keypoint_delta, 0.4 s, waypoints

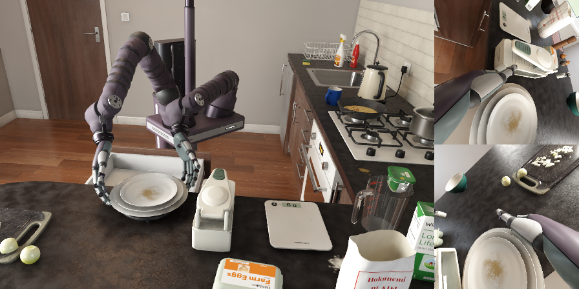R -271 579 924, 78 52 -36, -61 53 -59, 9, tips 77 100 97, 31 125 135, 5 122 149, -20 125 137, -45 106 117. L -134 568 981, -43 32 -84, -76 -63 15, 10, tips 77 -100 97, 31 -125 135, 4 -125 147, -20 -126 137, -45 -106 117. Camera 816, 1 43 90, 100 -3 0

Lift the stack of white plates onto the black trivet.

R496469499499504500491507493t500500500i500500500m501510496r500500500l500499501 L508466503498504500506508500i500500501m502493497r500501500l500500500
